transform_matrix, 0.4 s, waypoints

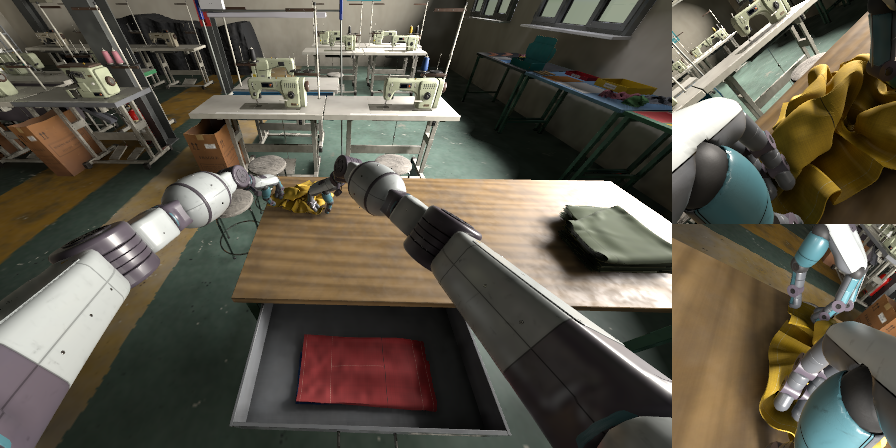R 927 65 822, 4 -2 -100, 39 92 -1, 33, tips 21 32 153, 30 85 155, 6 85 154. L 990 276 825, 16 -9 -98, -87 46 -19, 25, tips 22 -36 153, 30 -81 155, 6 -81 154. Base. Head 0 45. Camera 183 0 1472, 71 0 -71, 0 -100 0
right matrix: -0.921 0.387 0.044 0.927 0.386 0.922 -0.024 0.065 -0.050 -0.005 -0.999 0.822; gripper: 0.033; thumb: 0.021 0.032 0.153; index: 0.030 0.085 0.155; middle: 0.006 0.085 0.154
left matrix: -0.471 -0.866 0.164 0.990 -0.882 0.463 -0.088 0.276 0.000 -0.186 -0.982 0.825; gripper: 0.025; thumb: 0.022 -0.036 0.153; index: 0.030 -0.081 0.155; middle: 0.006 -0.081 0.154
base: 0.000 0.000 0.000
head: 0.000 0.786

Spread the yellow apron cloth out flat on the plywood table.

right matrix: -0.921 0.387 0.043 0.928 0.386 0.922 -0.024 0.065 -0.049 -0.006 -0.999 0.820; middle: 0.006 0.085 0.155
left matrix: -0.472 -0.866 0.164 0.992 -0.882 0.463 -0.088 0.275 0.000 -0.186 -0.982 0.823; gripper: 0.039; thumb: 0.022 -0.026 0.154; index: 0.030 -0.088 0.154; middle: 0.006 -0.088 0.155
